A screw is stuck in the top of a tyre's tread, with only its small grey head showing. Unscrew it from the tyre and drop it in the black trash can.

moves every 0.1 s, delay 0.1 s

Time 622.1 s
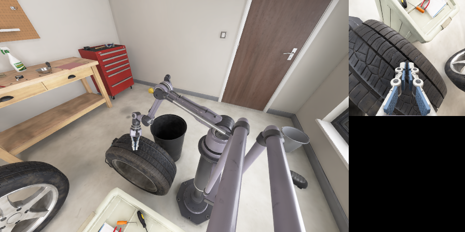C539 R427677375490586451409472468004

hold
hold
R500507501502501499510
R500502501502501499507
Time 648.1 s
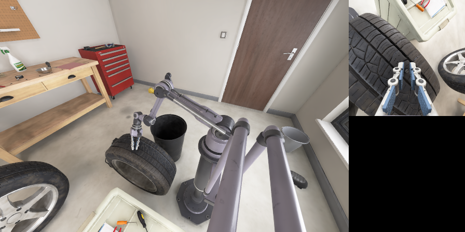C539 R427676376484586452414464464013

hold
hold
hold
R499500500500501500495
hold
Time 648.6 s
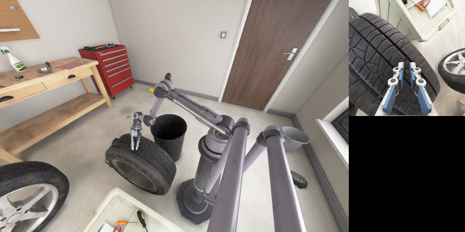C539 R427676376484586452414464464013

hold
hold
R499501500
R499503500
R498505500
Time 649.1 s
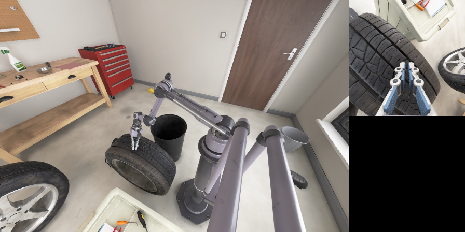C539 R426676376484586452414464465006

R498507501
R499507502
hold
R500506501501500499500
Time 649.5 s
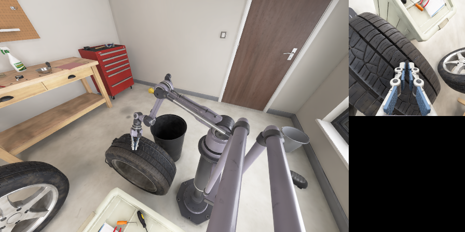C539 R426677376483586452414463465006

hold
hold
R499505500
R498503499
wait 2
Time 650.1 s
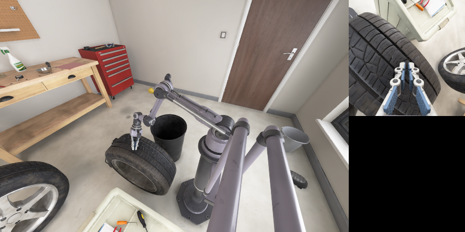C539 R426677376484586452414464464006

R499505499
R500506500
hold
hold
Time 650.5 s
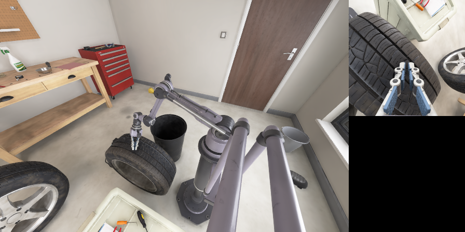C539 R426677376483586452414464464006

R499504499
R499502499
hold
hold
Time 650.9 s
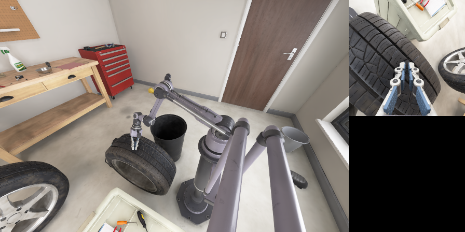C539 R426677376484586452414464464006

R499504499
R499506500
R500506500
R500506500
hold
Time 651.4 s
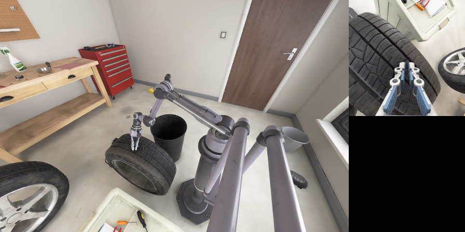C539 R426677376484586452414464464007

hold
hold
R498504502
R499505502
R500507502
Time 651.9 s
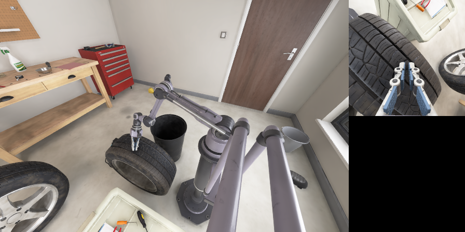C539 R426678375485586452414464464007

R501508502
R500508502
R500508503
hold
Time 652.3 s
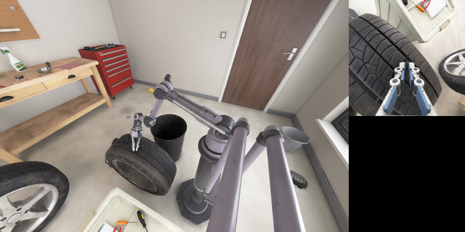C539 R427678375484586451414464464007

hold
R500505502502501500506
R500502500
R499498500
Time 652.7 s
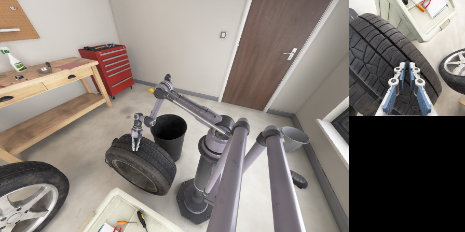C539 R428678375484586452414464464012

R500495500
R501495500
R501497501
R500499501
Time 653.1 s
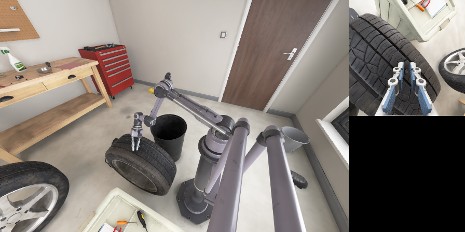C539 R428676375484587453414464464013

R500501501
hold
R500501500
hold
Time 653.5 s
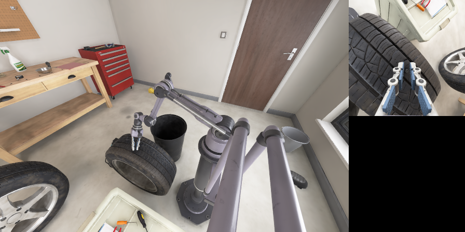C539 R428677375484587453414464464013

hold
R500499499
hold
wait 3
R500500500500500500496
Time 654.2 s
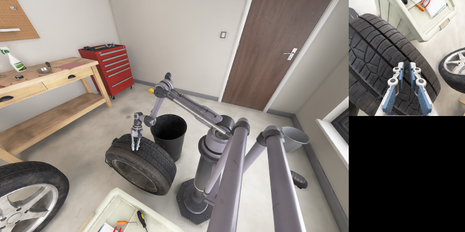C539 R428676375484587453414464464013

hold
hold
hold
R499501500
R499504501
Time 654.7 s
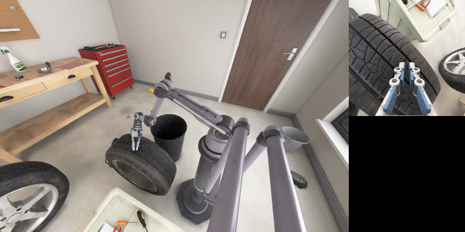C539 R428676375484587453414464464009

R500505501
R501506502
R501506502
hold
